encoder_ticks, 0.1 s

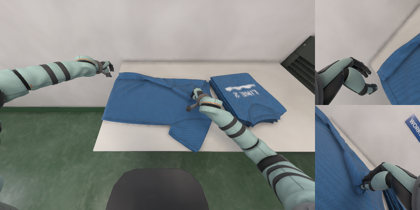R joints 29 39 -27 115 23 -80 74, 559 -210 38, 38 -2 -93, 93 -4 38, 0, tips 13 34 106, 18 43 106, 3 40 106. L joints 83 64 -85 79 57 -36 69, 702 287 99, 28 -2 -96, -96 8 -28, 29, tips 12 -19 104, 18 -60 105, 4 -60 105. Torso joints 207. Base. Head 0 45. Camera 161 0 518, 58 0 -82, 0 -100 0
2374,2492,1739,3358,2315,1136,2890,0,13,34,106,18,43,106,3,40,106,2995,2776,1084,2952,2692,1642,2837,29,12,-19,104,18,-60,105,4,-60,105,207,0,0,2048,2047,2559

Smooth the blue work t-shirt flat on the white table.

2382,2493,1745,3359,2329,1127,2886,0,20,79,75,14,14,88,5,24,96,2994,2774,1086,2956,2689,1636,2844,28,12,-19,104,17,-60,105,4,-60,105,207,0,0,2048,2047,2558
